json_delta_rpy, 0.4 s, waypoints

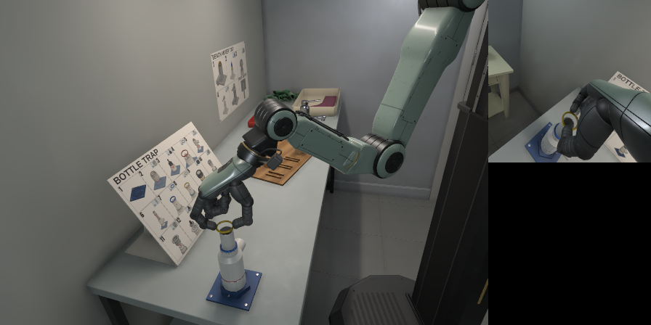R 608 284 192, 1 18 -98, 100 7 2, 19, tips 22 30 129, 23 82 131, 8 54 78, -13 51 70. Base. Camera 487 779 617, 11 -88 -47, -99 -7 -10

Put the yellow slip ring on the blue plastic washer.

{"arm": {"position": {"x": -0.7, "y": -0.6, "z": -3.1}, "rotation": {"roll": -0.1, "pitch": -0.1, "yaw": -0.4}, "grip": 0.13, "thumb": {"thumb_x": -0.6, "thumb_y": 0.9, "thumb_z": -0.4}, "index": {"index_x": 0.5, "index_y": -3.9, "index_z": -1.2}, "middle": {"middle_x": 0.0, "middle_y": 0.1, "middle_z": 0.2}, "ring": {"ring_x": 0.0, "ring_y": -0.1, "ring_z": 0.4}}}
